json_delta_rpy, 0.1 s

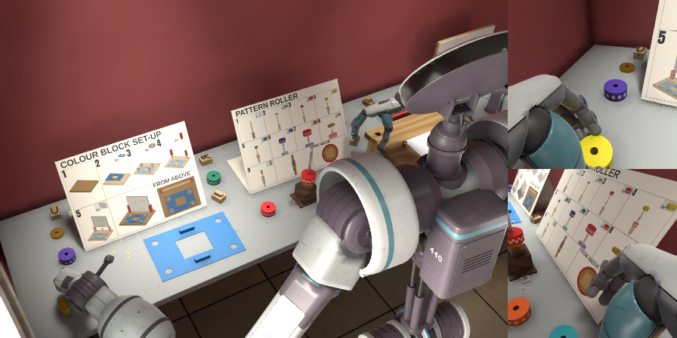R 638 -307 115, -29 31 -91, 70 71 1, 68, tips 21 14 153, 34 102 155, 9 102 155. L 464 744 37, 30 -29 -91, -70 -71 0, 41, tips 21 -26 153, 34 -88 155, 9 -87 154. Base. Camera -611 717 1467, 65 -30 -70, -40 -92 2

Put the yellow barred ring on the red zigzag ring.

{"left": {"position": {"x": 0.4, "y": -5.7, "z": 15.7}, "rotation": {"roll": 0.0, "pitch": 0.0, "yaw": -0.7}, "grip": 0.22}}
